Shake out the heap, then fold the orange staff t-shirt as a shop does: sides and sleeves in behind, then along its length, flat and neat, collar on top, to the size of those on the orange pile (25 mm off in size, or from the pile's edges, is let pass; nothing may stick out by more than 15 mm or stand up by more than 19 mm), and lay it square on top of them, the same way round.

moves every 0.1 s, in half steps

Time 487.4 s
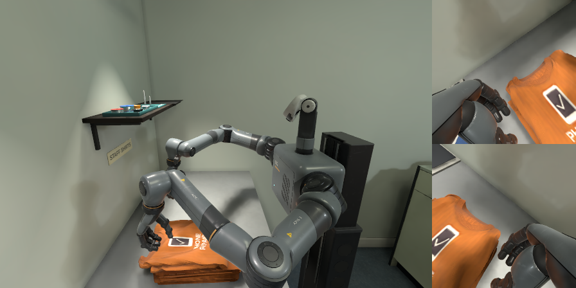C517 R457624460546588494411546494031t517523623i526570624m506570625r485570621e519571532 L459624389546588509589454498030t517476624i526430624m506430625r485430621e531594334

L500500500
hold
B499500500
B492500500
B479500500
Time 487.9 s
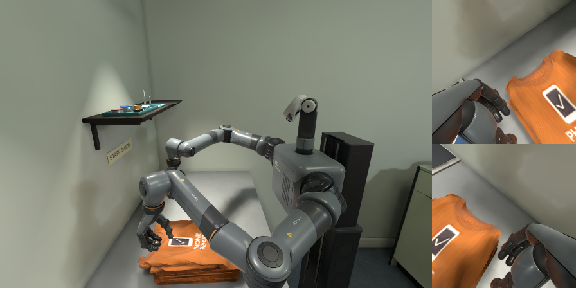C517 R458624460547588494412546494031t517523623i526570624m506570625r485570621e520571532 L460625389547588509588453498030t517476624i526430624m506430625r485430621e532594334

R507498500500500500500 B464500500
B453500500
B445500500
R512492500 B442500500
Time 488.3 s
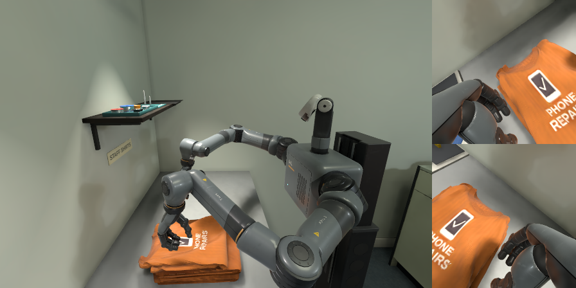C517 R477624461547588494412547494031t517523623i526570624m506570625r485570621e540571533 L479624390547588509588453498030t517476624i526430624m506430625r485430621e552594335

B443500500
B449500500
B459500500
B472500500
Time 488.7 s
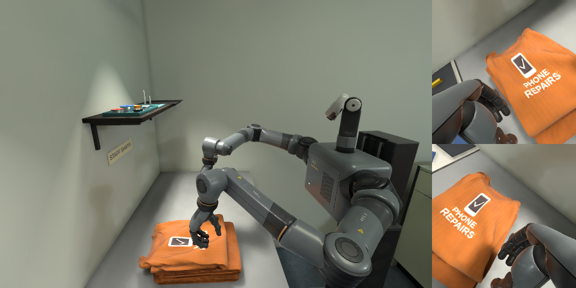C517 R500624462547588494412546494031t517523623i526570624m506570625r485570621e562571534 L502624391546588509589454498030t517476624i526430624m506430625r485430621e574594337

B487500500
hold
hold
hold
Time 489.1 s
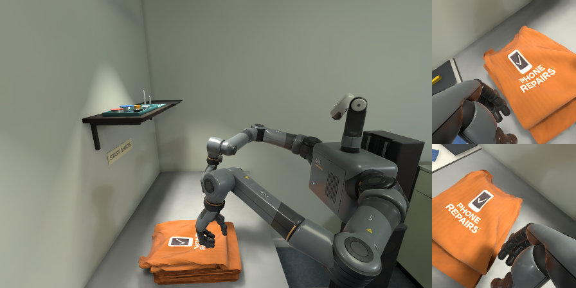C517 R503624462547588494412546494031t517523623i526570624m506570625r485570621e565571534 L505624391547588509588453498030t517476624i526430624m506430625r485430621e577594337

hold
hold
R508498498500500507500t500495500i500505500m500505500r500505500 L508498502500500507500t500504500i500496500m500496500r500495500
R510502494500500512500t500490500i501510500m500510500r499511500 L512502505500500512500t500510500i501490500m500490500r499490500
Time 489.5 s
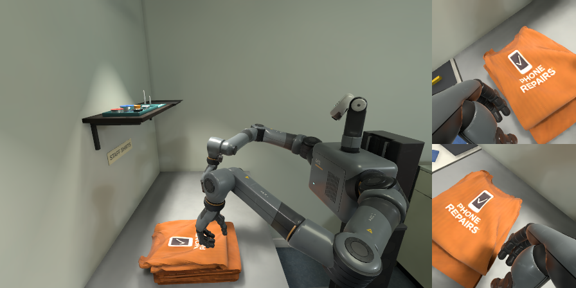C517 R504624462545589494411545494032t517523623i526571624m506571625r485571621e565571534 L505624392545589508589455498031t517477624i526429624m506430625r485429621e578594336

R517502493499500519500t500485500i501515500m500515500r499513501 L517502506499498519500t500512500i501488500m500487500r499489500
R522502490500502523500r499511500 L524502509500498523500r499491499
R525502488500502523500 L527502510498498524500
R522506490499500526500 L524506509498498524500r500498500
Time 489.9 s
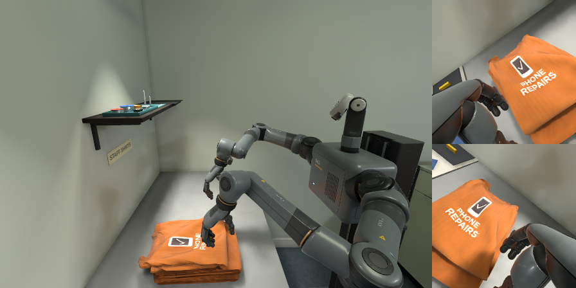C517 R507625460530595493405530494061t517509624i527585624m506585625r484585621e569570539 L509625393530595508595470500054t517488624i527418624m506417625r484418621e584596330

R517510490499500526500 L519508510498498524500t500501500
R516510488500500523500 L517510509501498525500
R515510489500500523500 L517512509501500525500
R516514491499500526500 L517514509498500524500
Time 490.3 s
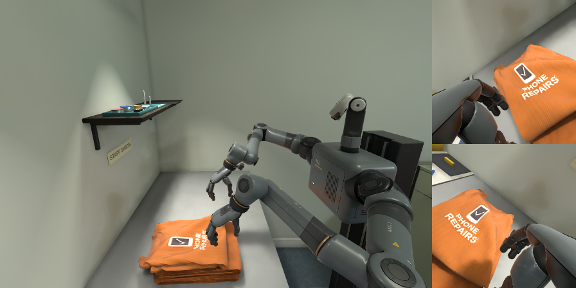C517 R510627457511599493401511494062t517508624i527586624m506586625r484586621e572572543 L512627395511599507599489501056t517489624i527418624m506417625r484417621e592598325

R515514489499502526500 L514514508498498524500
R513516490498502524500 L512516509499498526500
R511516491498500524500 L512518509500498523500
R509518492501500525500e502518503 L511520507500498523500
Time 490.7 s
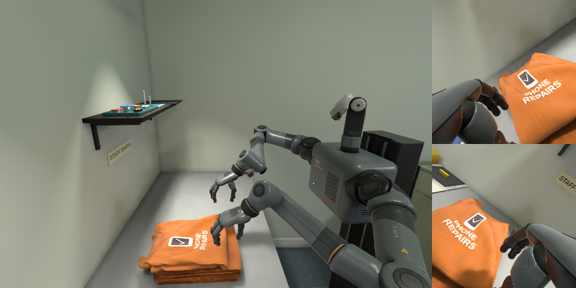C517 R512630455492599492401491495062t517508623i527586624m506586625r484586621e574576545 L515630397492599506600508502056t517489624i527418624m506417625r484417621e597601322

R509520492501500525500e499520498 L508520507499498526500
R508520491498500524500 L508522507499498526500
R507522492498502524500 L507522508498498524500
R505522493499502526500 L508524509498500524500
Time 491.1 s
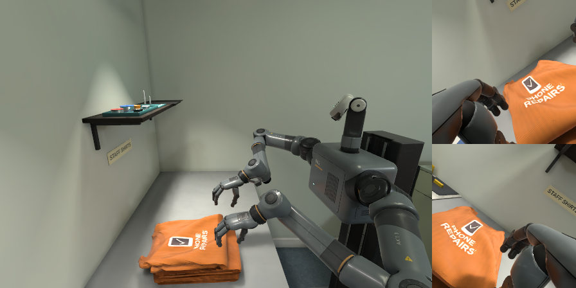C517 R513634453473596493404473496062t517508624i527586624m506586625r484586621e573582545 L516635398473596505596527504056t517489624i527418624m506417625r484417621e603607321

R505524493499500526500 L507524508499500526500e523526500
R505524493501500525500 L506524506499498526500e521528504
R505524493500500523500 L503524505498498524500e519532505
R502526492500500523500 L502528508500498523500e520534507
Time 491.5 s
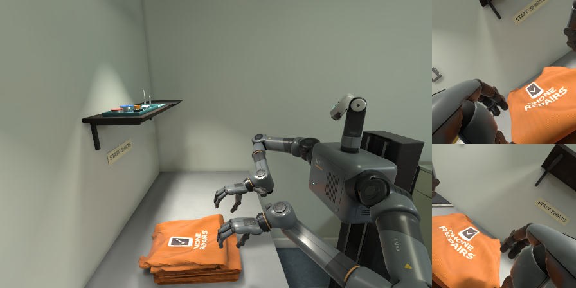C517 R514639452455589493411455496062t517508623i527586624m506586625r484586621e572590544 L516640400455589503589545504056t517489624i527418624m506417625r484417621e607613322

R499530494498500520500 L500530507499500519500
R497534495497500515500 L497534506500500516500
R494540494499500514500 L493540504499500514500
R492544493499500514500e493532483 L491544505499500514500
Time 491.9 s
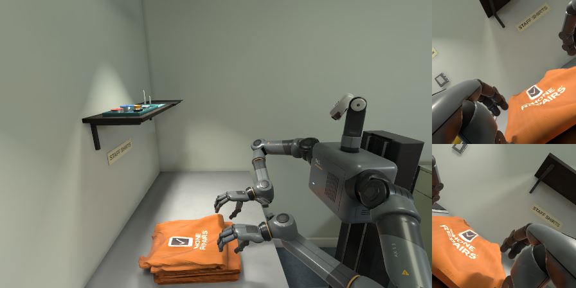C517 R513646450444582492418443496062t517508623i527586624m506586625r484586621e571597542 L515647402443582502582557504056t517489624i527418624m506417625r484417621e611620324

R490544494500500512500e492526482 L490544503500500512500
R491540496499500510500 L492542502500500512500
R494532497498500508500 L493532504501500509500
R496522498500500507500 L495522503501500506500
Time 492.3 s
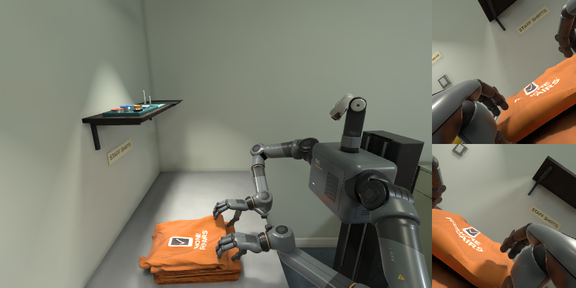C517 R511655449437577491423437496062t517508623i527586624m506586625r484586621e570603538 L513655402436577502577563504056t517489624i527418624m506417625r484417621e612626327

R497512499 L498512501
hold
Lt500503500
Lt500504500
hold
Lt499505500
Lt499506500
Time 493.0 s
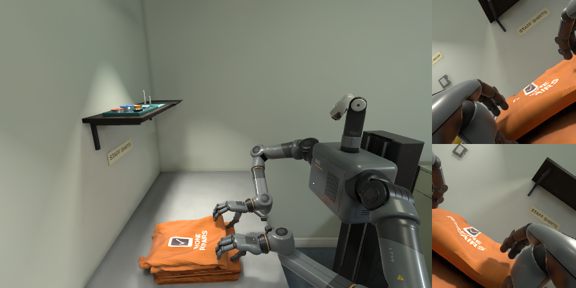C517 R510656449436576491424436496062t517508623i527586624m506586625r484586621e570604538 L513656403435576503576564504054t517487624i527418624m506417625r484417621e613627328

R498500501
Lt499507500
hold
hold
Lt499507499
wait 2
R497502499t500505500i500496500m500497500r500497500 L497502499t500501500i500503500m500503500r500503500
R496502500t500507500i499494500m500495500r500495500 L496502500t500496501i500505500m500505500r500505500
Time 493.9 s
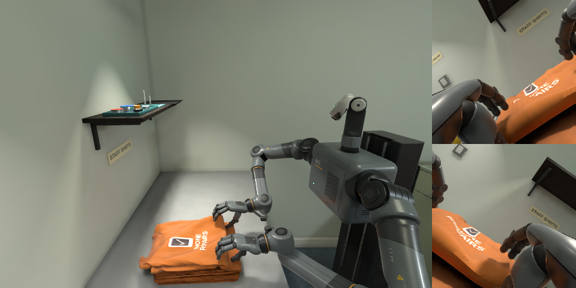C517 R510657449436576492424435496058t517510624i527584624m506585625r484584621e570604538 L513656403436576503576564504055t517490623i527419624m506418625r484418621e613627328

R496504500m500495500 L493502500m500505500
R495504499t500505500i499495500m500495500r500495500 L493504500t500495500i500505500m500505499r500505500
R495504499t500504500i500495500m500495500r500495500 L493502500t500496500i500505500m500505500r500505500
Ri500495500m500495500r500495500 L495502499t500496500m500505500r500505500
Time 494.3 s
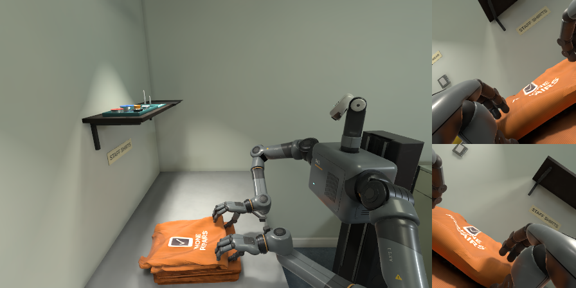C517 R509657449436576491424436496045t517516624i526577624m506578625r485578621e570605537 L511657402436577502577564504042t517483623i526425624m506424624r485425621e612627328

R497502499t500503500i500496500m500495500r500495500 L495502499t500497500i500504500m500504500r500505500
R496502500t500503500i500496500m500495500r500495500 L496502500t500496500i500504500m500505500r500506500
R496504500t500504500i500496500m500495500r500495500 L494502501t500496500i500504500m500505500r501506500e493496500
R496504500t500504500i500496500m500495500r500495500 L494504501i500504500m500505500r501506500
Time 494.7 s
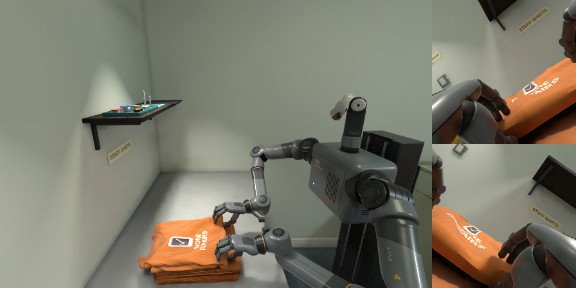C517 R508658449436576491424436496036t517520624i526572624m506572625r485572621e570605537 L510657402436576502576564504032t517478623i526430624m506430625r486432621e611627328

R495504499t500504500i500496500m500495500r500495500 L495504499t500496500i500504500m500505500r501506500
R495502499t500504500i500496500m500495500r500495500 L496504500t500496500i500504500m500505500r501506500
R497502499t500504500i500496500m500495500r500495500 Lt500496500i500504500m500505500r501506500
R498502501t500504500i500496500m500495500r500495500 L497502499t500496500i500504500m500505500r501506500
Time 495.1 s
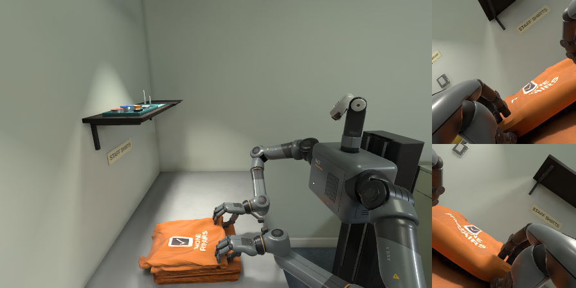C517 R507659449436576491424436496027t517524624i525568624m506566625r486566621e570605537 L509658403436576502576564504022t517474623i525434624m506436625r486439621e610627329

R498504501t500505500i500496500m500495500r500495500 L499502498t500496500i500504500m500505500r501506500
Rt500505500i500496500m500494500r500495500 L500504500t500496500i500504500m500505500r501506499
R500504500t500505500i500496501m500494500r500495500 Lt500495500i500505500m500506500r501506499
R500504500t500505500i500496501m500494500r500495500 L500504500t500495500i500505500m500506500r501506500
